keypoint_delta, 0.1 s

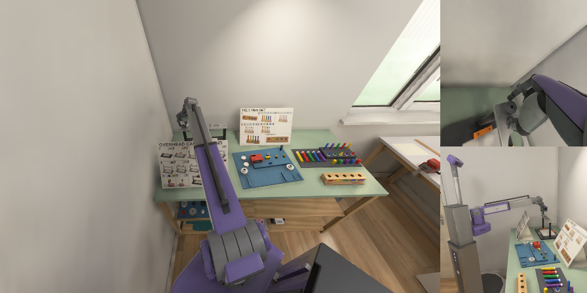R -265 619 870, 0 100 0, -76 0 66, 12, tips 6 24 122, 25 68 123, 7 35 81, -8 30 73, -18 31 64. Base. Head -49 44. Camera 1667, 0 69 72, 100 0 0

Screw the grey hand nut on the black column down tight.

R500500500491500508509500493t493509499i506492499m500500500r500500500l500500500 B500500500
